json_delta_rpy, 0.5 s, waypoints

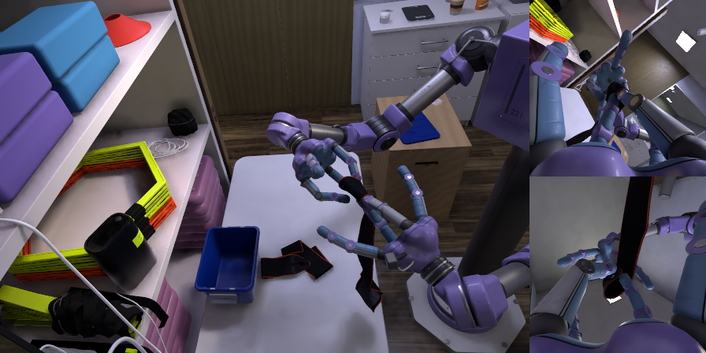R 674 -124 499, 0 99 -14, -82 8 57, 14, tips 0 -17 179, 146 0 158, 0 17 179, -146 0 158. L 689 -59 533, 0 -98 18, 15 17 97, 0, tips 0 9 183, 115 0 177, 0 -8 183, -116 0 177. Camera 1078 303 1140, -30 -66 -69, -83 54 -15

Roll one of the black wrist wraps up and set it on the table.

{"right": {"position": {"x": -0.5, "y": -0.4, "z": 0.5}, "rotation": {"roll": 0.0, "pitch": -0.1, "yaw": 0.1}, "thumb": {"thumb_x": 0.0, "thumb_y": -0.7, "thumb_z": -0.3}, "index": {"index_x": 0.1, "index_y": 0.0, "index_z": 0.3}, "middle": {"middle_x": 0.0, "middle_y": 0.4, "middle_z": 0.0}, "ring": {"ring_x": 0.5, "ring_y": 0.0, "ring_z": 0.6}}, "left": {"position": {"x": -0.1, "y": -0.1, "z": 0.1}, "thumb": {"thumb_x": 0.0, "thumb_y": -15.7, "thumb_z": -7.9}, "index": {"index_x": 0.2, "index_y": 0.0, "index_z": 0.3}, "middle": {"middle_x": 0.0, "middle_y": 18.4, "middle_z": -9.2}, "ring": {"ring_x": -0.3, "ring_y": 0.0, "ring_z": -0.4}}}
